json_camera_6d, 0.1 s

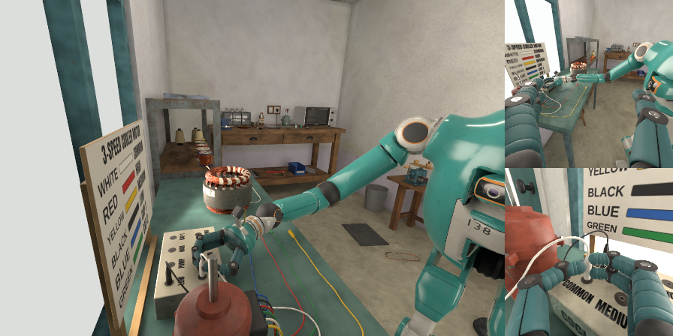R -106 198 451, -65 29 -70, -76 -29 58, 3, tips 0 -12 129, 12 8 130, -12 8 131. L 419 59 181, -50 -20 84, 87 -9 49, 126, tips 0 75 145, 12 -74 147, -12 -74 147. Camera 405, 3 -96 -29
{"right": {"position": [-0.106, 0.198, 0.451], "rotation": [0.036, -0.913, -0.407, -0.760, -0.290, 0.582], "gripper": 0.003, "thumb": [0.000, -0.012, 0.129], "index": [0.012, 0.008, 0.130], "middle": [-0.012, 0.008, 0.131]}, "left": {"position": [0.419, 0.059, 0.181], "rotation": [0.021, -0.976, -0.216, 0.866, -0.091, 0.492], "gripper": 0.126, "thumb": [0.000, 0.075, 0.145], "index": [0.012, -0.074, 0.147], "middle": [-0.012, -0.074, 0.147]}}

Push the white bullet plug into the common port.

{"right": {"position": [-0.106, 0.212, 0.456], "rotation": [0.027, -0.909, -0.416, -0.762, -0.288, 0.580], "gripper": 0.000, "thumb": [0.000, 0.002, 0.119], "index": [0.012, -0.003, 0.123], "middle": [-0.012, -0.004, 0.123]}, "left": {"position": [0.418, 0.059, 0.181], "rotation": [0.019, -0.976, -0.216, 0.866, -0.092, 0.492], "gripper": 0.126, "thumb": [0.000, 0.075, 0.145], "index": [0.012, -0.074, 0.147], "middle": [-0.012, -0.074, 0.147]}}
